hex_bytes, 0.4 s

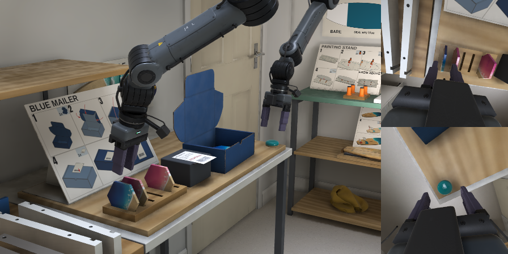R 306 495 1899, -16 98 -14, -65 0 76, 78. L -174 436 1269, -22 97 14, 54 0 84, 33. Base. Camera 589, 0 25 97, 100 1 0

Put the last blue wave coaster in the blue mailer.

8008008008008008002BF77C7FC9EA800800800CEF800800800
